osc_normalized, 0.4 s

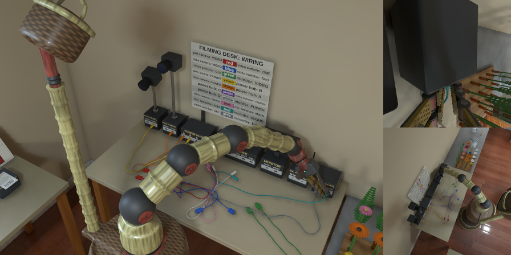R 743 -515 911, 1 -69 -73, 1 -73 69, 11. Base. Camera -596 -626 2271, 66 41 -63, 52 -85 -1

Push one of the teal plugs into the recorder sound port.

[0.012, 0.002, 0.005, -0.009, 0.003, 0.006, 0.64, 0.000, 0.000, 0.000]
